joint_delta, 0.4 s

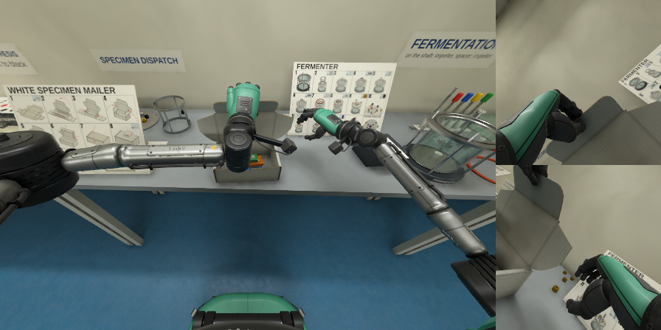R joints 34 43 -23 92 76 -28 -28, 652 -209 939, 55 34 -77, 66 40 64, 47, tips 15 16 124, 21 78 125, 4 78 125, -12 79 122, -27 80 109. L joints 85 30 -92 114 -19 -82 87, 585 -4 1071, 86 3 -51, -51 12 -85, 0, tips 16 -40 124, 22 -53 126, 5 -51 126, -13 -50 122, -28 -51 110. Torso joints 244. Base. Head 0 40. Camera 137 0 1296, 68 0 -73, 0 -100 0

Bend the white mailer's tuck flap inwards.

R503500500501498498503501t500500500i500501500m500499500r500500500l500500500 L459475404439238442603501t501478491i498514494m500506497r501505497l502503499 T499 B500500500
